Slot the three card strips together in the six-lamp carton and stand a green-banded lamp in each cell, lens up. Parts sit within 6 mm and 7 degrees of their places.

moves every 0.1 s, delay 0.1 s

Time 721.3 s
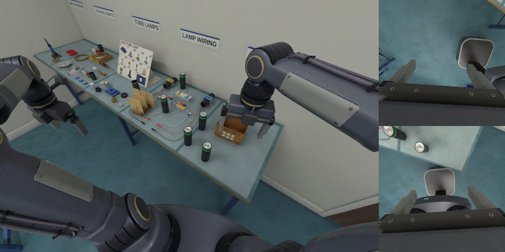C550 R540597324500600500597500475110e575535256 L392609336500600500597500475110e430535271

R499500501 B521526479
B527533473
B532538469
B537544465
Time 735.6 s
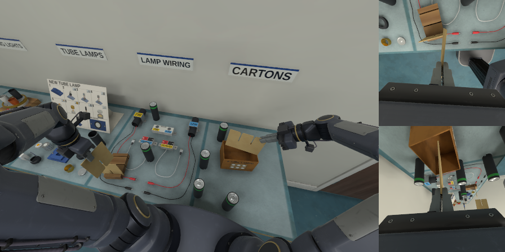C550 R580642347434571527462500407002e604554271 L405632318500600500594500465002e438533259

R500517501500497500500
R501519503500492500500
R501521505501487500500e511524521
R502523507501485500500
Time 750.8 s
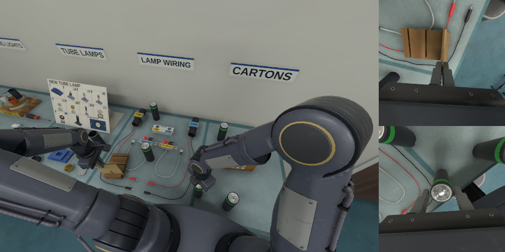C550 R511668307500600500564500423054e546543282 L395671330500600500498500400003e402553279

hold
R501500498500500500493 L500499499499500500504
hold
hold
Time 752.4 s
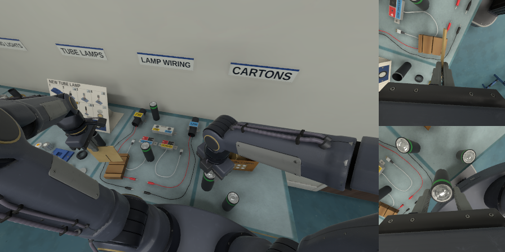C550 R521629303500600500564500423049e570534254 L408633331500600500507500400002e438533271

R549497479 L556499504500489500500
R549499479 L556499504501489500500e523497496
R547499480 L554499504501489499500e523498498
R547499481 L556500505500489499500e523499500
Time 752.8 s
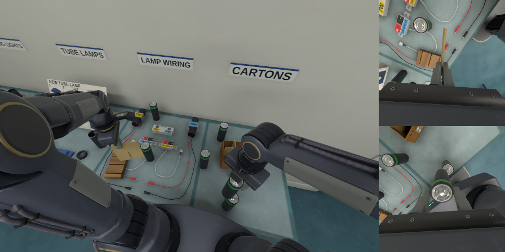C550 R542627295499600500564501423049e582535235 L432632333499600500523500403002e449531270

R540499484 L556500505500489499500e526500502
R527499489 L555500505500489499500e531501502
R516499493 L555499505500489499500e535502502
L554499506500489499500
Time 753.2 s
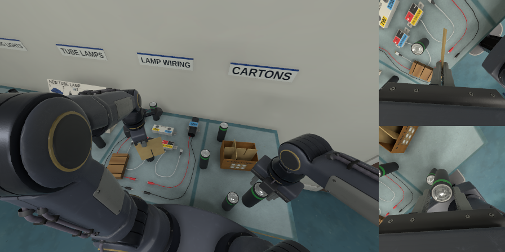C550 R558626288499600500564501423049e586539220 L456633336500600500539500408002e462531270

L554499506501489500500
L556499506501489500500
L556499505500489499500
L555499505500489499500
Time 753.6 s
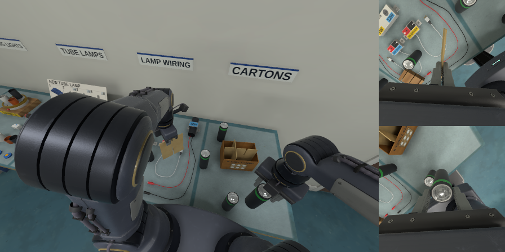C550 R560626287500600500564500423049e586540219 L483633338499600500556501417002e483535271

L555499506501489499500
L555499506501489499500
L555498506500489499500
L555498506500489499500
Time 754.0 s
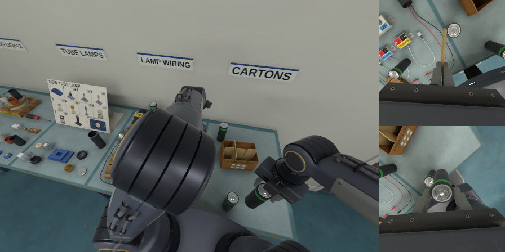C550 R560626288500600500564500423049e586540219 L508633341499600500569501428002e499542271

L554499506500489499500
R499499499 L555499505501489499500
L554499505501489499500
L554498505500489499500
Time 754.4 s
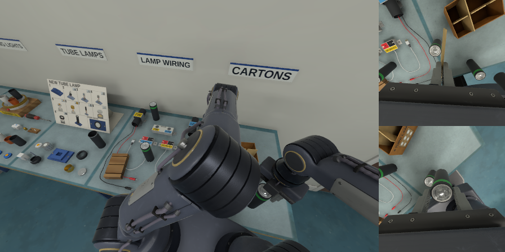C550 R560626288500600500564500423049e585540219 L532633343499600500580501441002e512552272

L554498506500489499500
L555499506500489499500
L553500505501490499500
L552499505501490499500
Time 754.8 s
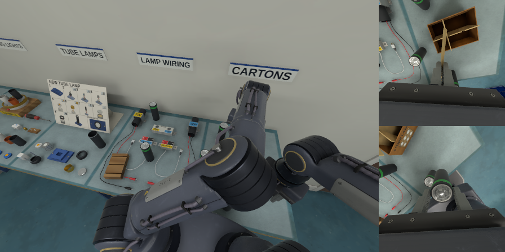C550 R560626287500600500564500423049e585540219 L553633346499600500588501453002e520561276

L541503504500491499500
L523510502500495499500
L509511501500498499500
hold
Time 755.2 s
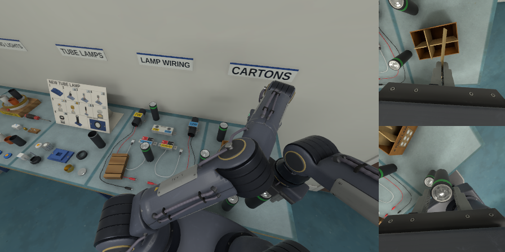C550 R559626287500600500564500423049e585540219 L572636347499600500593500464002e527573283

R499499499 L499500500
hold
hold
hold
hold
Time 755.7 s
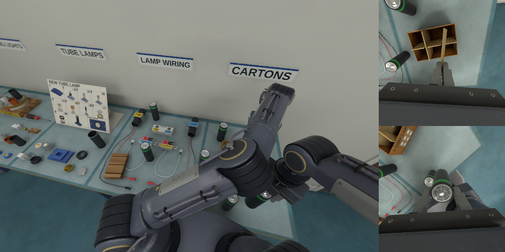C550 R560626287500600500564500423049e585540219 L572637348500600500594500465002e527573284

R497499500 L497499499
L496499499
hold
hold
L499500500
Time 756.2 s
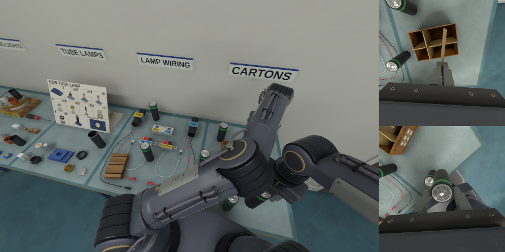C550 R559626288500600500564500423049e585540219 L571637347500600500594500465002e527572283

L499504500
L499509500501499500500
L499513499
L499515499
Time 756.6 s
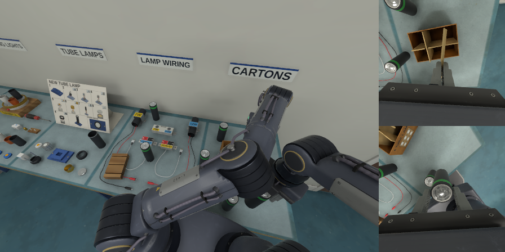C550 R559626288500600500564500423049e585540219 L571641348500600501594501466002e528574283

L498515499
L498515500
L499513499500497500500
L500512499500493500500
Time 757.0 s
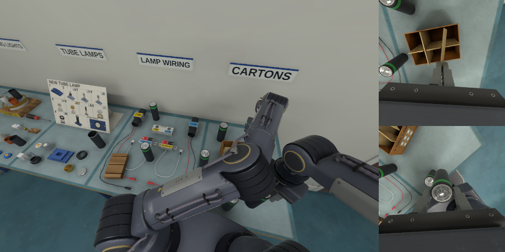C550 R559626288500600500564500423049e585540219 L571647348499600501594501467002e529576283

L501512499500488500500e501504503
L501513499500484500500e499502505
L501514499500486499500e499501506
L500515499500491499500e499501505
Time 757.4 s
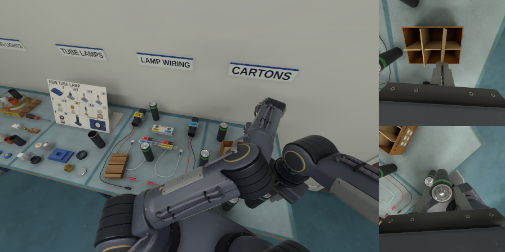C550 R559626288500600500564500423049e585540219 L572653348500600500599500487002e529577284

L499519499500495500500e501504505
L499524499e502506506
L498527499e501506508
L498525499e499505510
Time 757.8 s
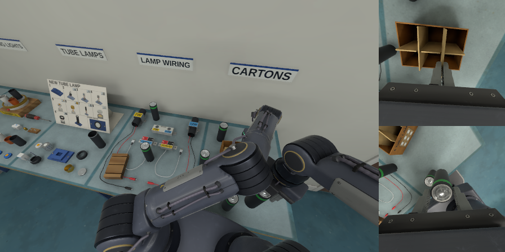C550 R559627288500600500564500423049e585540219 L573663348500600501600500491002e529579287

L499524499e499505510
L499520499e501507508
L499516499e501507505
L499511499e501505504
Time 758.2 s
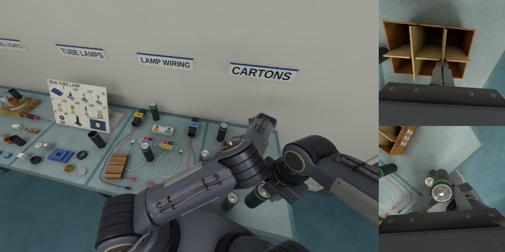C550 R559626288500600500564500423049e585539219 L573671347499600501600501491002e529581290

hold
L498504499
hold
hold
L499504499500500500514
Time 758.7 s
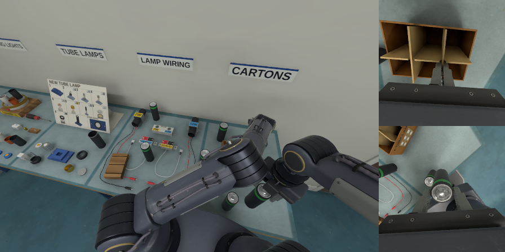C550 R559627288500600500564500423049e585540220 L573672348500600500600500491002e529581291

hold
hold
hold
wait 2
L499496499
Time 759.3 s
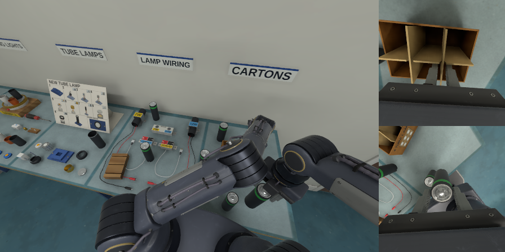C550 R559626288500600500564500423049e585540219 L572674347499600500600501491016e530582291

L498487499
L498476499
L498464500
L494458502501500500540
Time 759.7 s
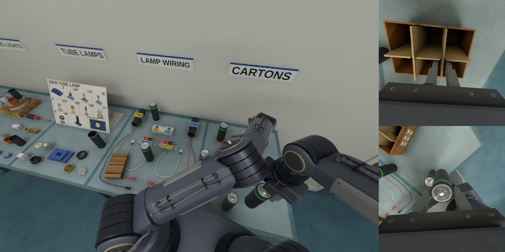C550 R559626288500600500564500423049e585540219 L572667347500600500600500491016e528577289

L478465509503499500540
L463479516504498500540
L454489522505497500540e484477501
L452495523505497500540
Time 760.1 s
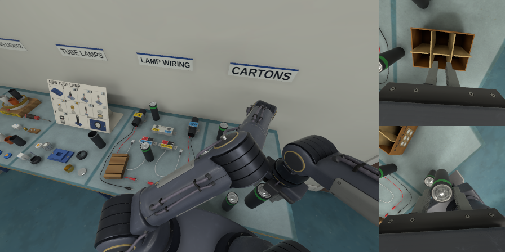C550 R559626288500600500564500423049e585540219 L561654353500600505600501493020e522567287

L452497523505497500540
L451497523506497500532
L452497522506497500500
L451497523506497500500e490492505
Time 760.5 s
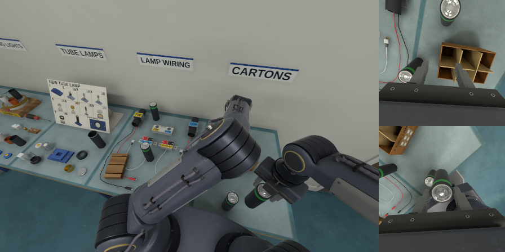C550 R559626288500600500564500423049e585540219 L541653363500599513600501498063e516560289

L450497524506497500500e491494506
L450496524506496500500
L452496523505496500500
L452497522505497500500
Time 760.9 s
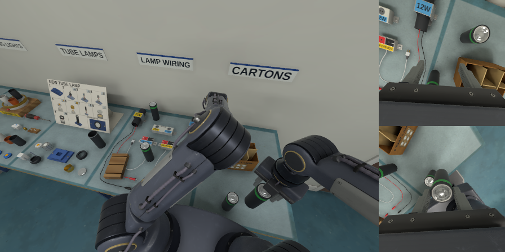C550 R559626288500600500564500423049e585540219 L522652372499598521600500502074e512558292

L452497522506497500500
L451496523506497501500
L452496523505497501500e495503514
L456498520505497500500e517520510
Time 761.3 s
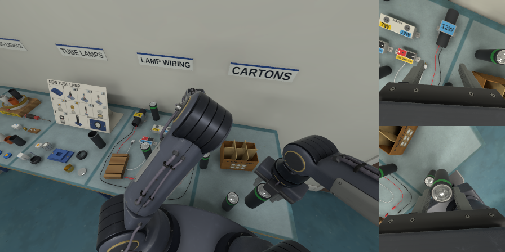C550 R559626288500600500564500423049e586540219 L501651382498596528600500507074e504554298

L464498515504497500500e530531506
L478497510503499501500e532536504
L490497505e521525502
L498499501501500500500e507509501
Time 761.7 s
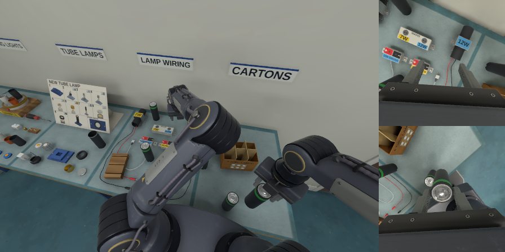C550 R559626287500600500564500423049e585540219 L486650390496594534599501510074e515568302

Le501502500
hold
hold
hold
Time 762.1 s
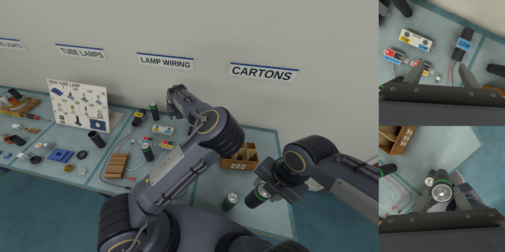C550 R559626288500600500564500423049e586540219 L486650390496594534599500510074e516568301

hold
L500500499
hold
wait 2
R502499507
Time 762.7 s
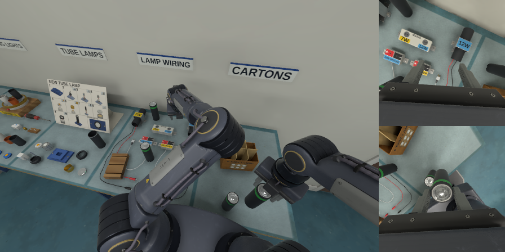C550 R559626288500600500564500423049e586540219 L486650390496594534599500510074e516568301

R505499517
R509500530
R513500541
R515500548
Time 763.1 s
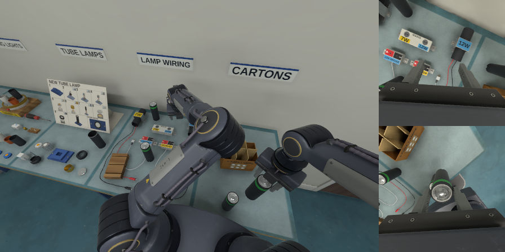C550 R563626298500600500564500423049e584537226 L486650390496594534599500510074e516568302

R515500549
R515499549
R515499549
R515500550500499500500 L499499499
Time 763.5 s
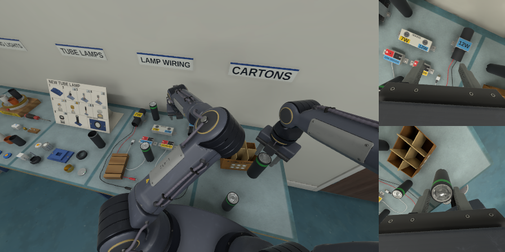C550 R570627322500600500564500423049e579536251 L486650390496594534599500510074e516568301

R516500550
R516500549
R515499548
R514499547
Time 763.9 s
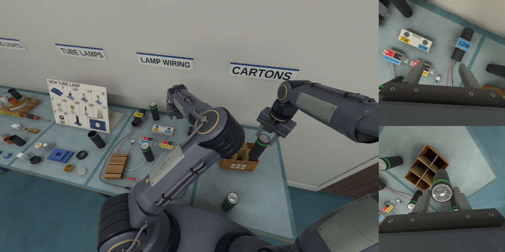C550 R577627341500600499564499423049e578539266 L486650390496594534599500510074e516568301

R513500544
R510503532
R506505519
R502503508
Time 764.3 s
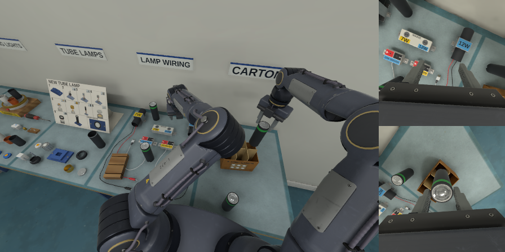C550 R582629359500600499564500423049e577547284 L486650389496594534599500510074e516568301

hold
hold
hold
hold
R499505498
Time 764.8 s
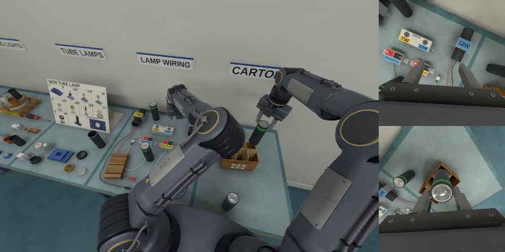C550 R582629360500600499564500423049e577548285 L486650389496594534599500510074e516568301

R498511497
R497516496
R495518496
R495519496
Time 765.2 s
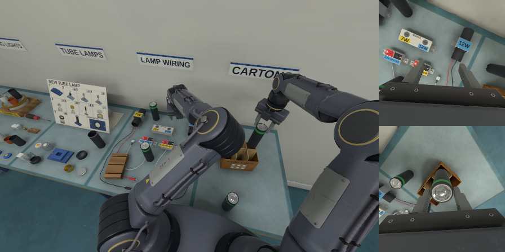C550 R582635359500600499564500423049e577548285 L486650389496594534599500510074e516568301

R495520496
R497526497
R499533499
R500539500
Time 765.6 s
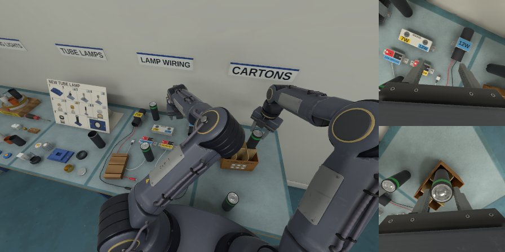C550 R580648358500600499564500423049e577551289 L486650389496594534599500510074e516568301

R500541500
R500534500
R500526499
R500516499
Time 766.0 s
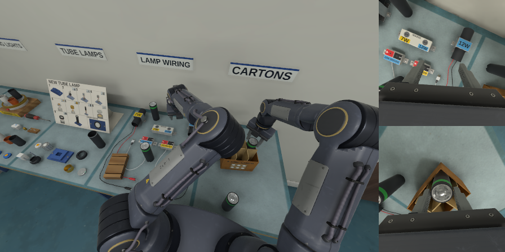C550 R581662358500600499564500423049e577556295 L486650389496594534599500510074e516568301

R500510499
hold
R499500499
hold
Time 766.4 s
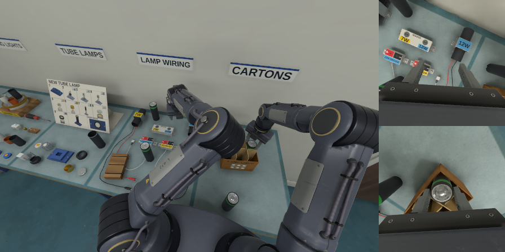C550 R581667358500600499564500423049e578559297 L486650389496594534599500510074e516568301

R499499499
R499499499500500499510
R499499499500500499509
R499499499500500500500
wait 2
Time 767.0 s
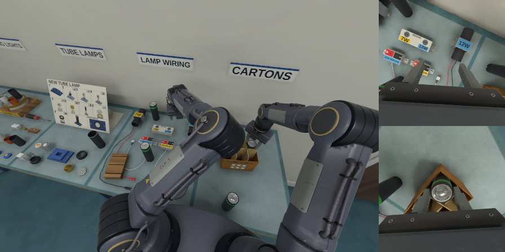C550 R581667358500600499564499423059e577559297 L486650389496594534599500510074e516568301

hold
R499498499
R499491499
R499485499
R499489499e508498496
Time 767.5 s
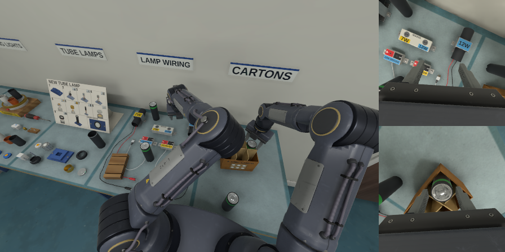C550 R581665358500600499564499423058e577558296 L486650389496594534599500510074e516568301

Re515503497
R501499499e517506498
Re517507498
R496492499500500500516
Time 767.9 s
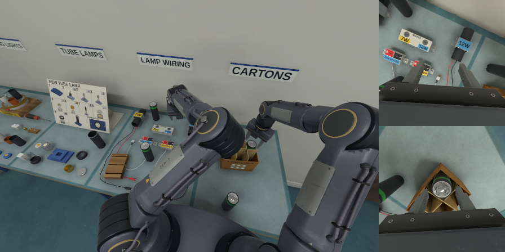C550 R581663358500600499564499423058e584559294 L486650389496594534599500510074e516568301

R487480497e501493492
R475476494
R461486490
R451496488
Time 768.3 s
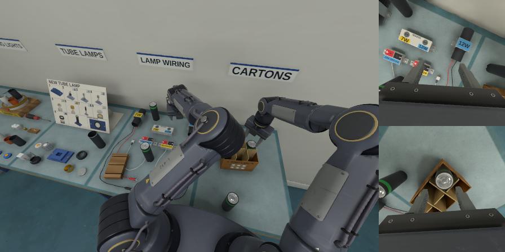C550 R576656357500600499564499423058e583556291 L486650389496594534599500510074e516568301

R448499488501500500500
R450499488
R448500488
R449500488
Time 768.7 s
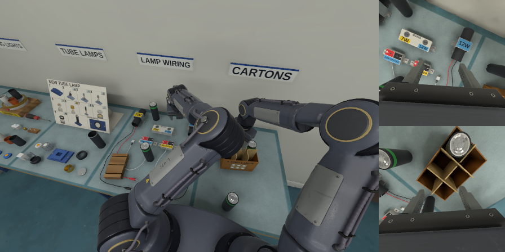C550 R552655351500600500564500423074e572551291 L486650389496594534599500510074e516568301

R448501487
R450504488
R453510488
R460513490
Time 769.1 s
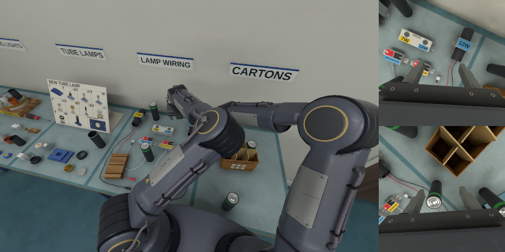C550 R530657347500600500564500423074e560551293 L486650389496594534599500510074e516568301

R473512493
R486508496
R495503498
hold
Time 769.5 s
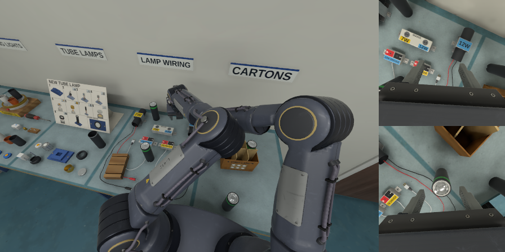C550 R519662344500600500564500423074e555553296 L486650389496594534599500510074e516568301

hold
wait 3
R501500499
hold
hold
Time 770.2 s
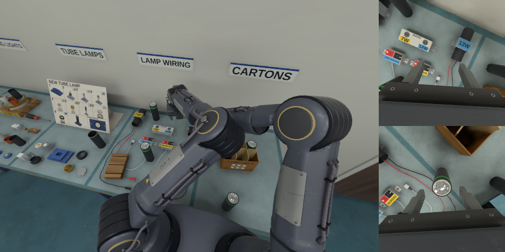C550 R520662344500600500564500423074e555553296 L486650389496594534599500510074e516568301

R500499499
hold
R500504499
R500510499e501507507
R500513499
